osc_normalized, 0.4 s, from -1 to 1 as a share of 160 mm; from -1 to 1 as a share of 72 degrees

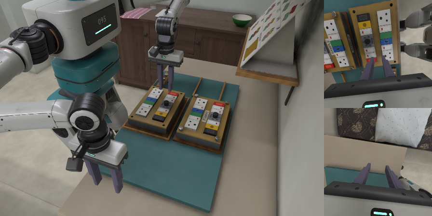R 409 -427 100, 0 0 -100, -100 -3 0, 56. L 381 52 108, 1 0 -100, -100 -3 -1, 29. Base. Camera 683 -689 658, -30 71 -64, 92 39 0

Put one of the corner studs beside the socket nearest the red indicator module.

[0.000, 0.000, 0.000, 0.000, 0.000, 0.000, 0.13, -0.296, 0.625, -0.085, 0.000, 0.000, 0.000, 0.55, 0.000, 0.000, 0.000]
